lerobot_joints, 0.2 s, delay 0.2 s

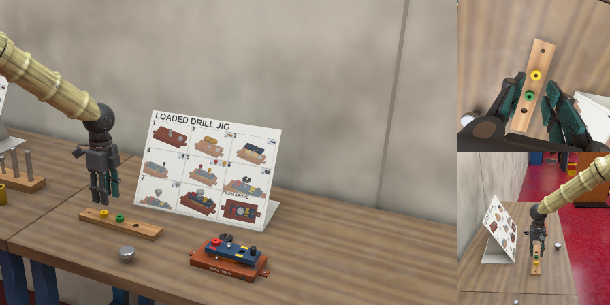R joints 143 -12 -29 109 36 -48 64, 686 -379 98, 0 -1 -100, 95 -32 1, 38. Torso joints 550. Base. Camera -684 -875 875, 91 10 -41, 11 -99 2
{"j1.pos": 143.2, "j2.pos": -12.5, "j3.pos": -29.5, "j4.pos": 109.0, "j5.pos": 36.3, "j6.pos": -47.5, "j7.pos": 64.4, "grip.pos": 34, "t1.pos": 549.9, "forward.pos": 0.0, "left.pos": 0.0, "turn_left.pos": 0.0}

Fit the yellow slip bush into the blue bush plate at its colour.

{"j1.pos": 142.7, "j2.pos": -11.3, "j3.pos": -26.8, "j4.pos": 109.1, "j5.pos": 35.4, "j6.pos": -45.0, "j7.pos": 66.3, "grip.pos": 34, "t1.pos": 550.0, "forward.pos": 0.2, "left.pos": 0.0, "turn_left.pos": 0.0}
